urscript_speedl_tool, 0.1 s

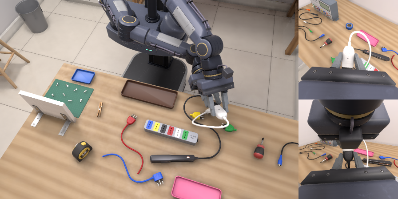R 200 739 426, 22 11 -97, -97 -8 -23, 33. L 212 716 380, 19 71 -67, -96 0 -27, 37. Camera 891, -4 86 52, 100 5 0

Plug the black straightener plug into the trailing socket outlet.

speedl(in_tool([0.000, 0.000, 0.000, 0.00, 0.00, 0.00]), a=5) # right
rq_move(120) # right
speedl(in_tool([0.000, 0.000, 0.000, 0.00, 0.00, 0.00]), a=5) # left
rq_move(191) # left
